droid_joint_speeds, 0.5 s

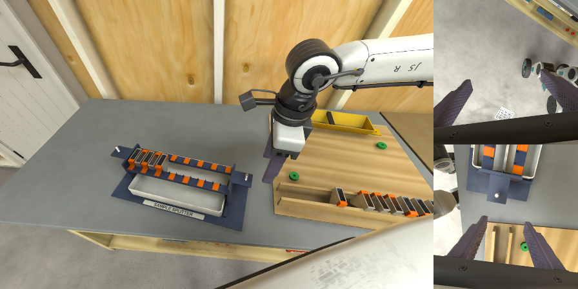R joints 113 59 -111 129 -81 81 6, 352 -227 165, 1 2 -100, 87 -49 0, 68. L joints 61 133 -52 136 114 -86 26, 180 450 235, 0 0 -100, 29 -96 0, 128. Torso joints 394. Base. Head -17 48. Camera 145 -23 541, 63 -20 -75, -30 -96 0

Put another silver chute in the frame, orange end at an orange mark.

[0.00, 0.97, -0.05, 0.25, -0.25, 0.26, -0.67, 0.47, 0.00, 0.00, 0.00, 0.00, 0.00, 0.00, 0.00, 0.00, 0.000, 0.000, 0.000, 0.000, 0.00, 0.00]
